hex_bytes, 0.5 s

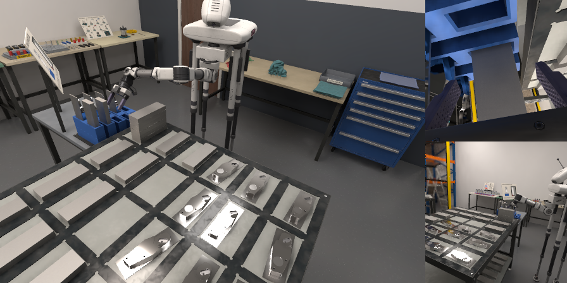R -560 689 1296, -39 71 -58, 83 0 -56, 96. Base. Camera 820, 4 58 81, 100 -6 0

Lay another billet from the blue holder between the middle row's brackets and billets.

7677B7899800800800208800800800
